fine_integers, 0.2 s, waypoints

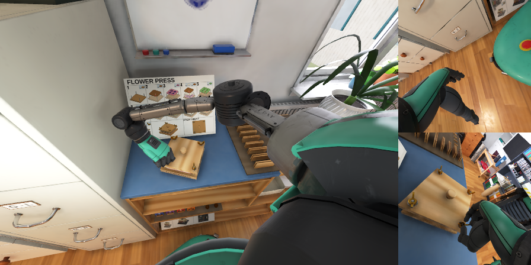R 435 -108 871, 2 6 -100, -80 -59 -5, 4, tips 18 33 106, 18 61 108, 6 43 75, -10 40 66, -22 39 60. L 50 374 457, -34 19 -92, -94 -2 34, 96, tips 15 12 123, 21 -106 124, 4 -106 125, -13 -107 122, -28 -104 102. Base. Head -33 43. Camera 97 -45 1366, 57 -40 -72, -54 -84 3
43477,-10779,87117,-27515,13855,98,368,1769,3321,10631,1828,6064,10801,633,4314,7455,-978,4000,6584,-2155,3861,5982,4993,37450,45658,20834,-21216,-5800,9600,1504,1202,12308,2111,-10567,12423,401,-10621,12530,-1255,-10689,12155,-2815,-10437,10222,0,0,0,-5713,7457

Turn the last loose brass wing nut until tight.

43434,-10786,86382,-27268,14332,80,379,1764,3344,10617,1814,6030,10780,630,4319,7470,-1063,4006,6598,-2086,3880,5976,4996,37443,45666,20835,-21216,-5800,9600,1502,1196,12309,2112,-10563,12425,401,-10617,12531,-1257,-10692,12153,-2817,-10435,10223,-3,-12,-1,-5711,7457
